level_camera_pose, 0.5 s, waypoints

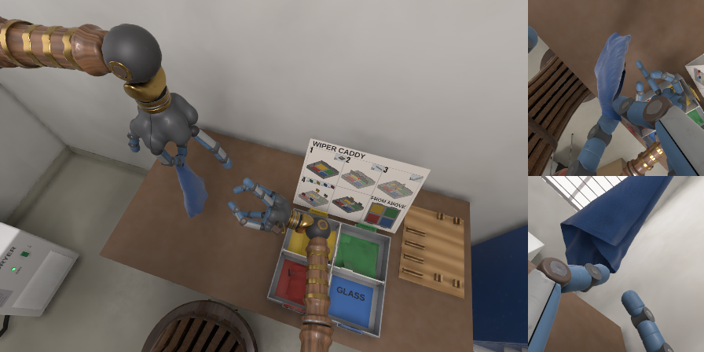R -87 817 363, -93 -20 30, 30 0 95, 27, tips 0 -24 179, 146 0 158, 0 23 179, -146 0 158. L -199 567 364, -1 100 0, 19 0 98, 0, tips 0 9 180, 115 0 177, -1 -7 178, -116 0 177. Base. Camera 1090, 0 88 48, 100 0 0
R478704341407480530530500595027t500500500i500500500m500500500r500500500 L450642341499600500519500598000t500500500i500500500m500500500r500500500 B500500500

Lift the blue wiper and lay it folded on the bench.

R475705343407477530531500595027t500501499 L450641341500600500530500595000t500469477m502540466
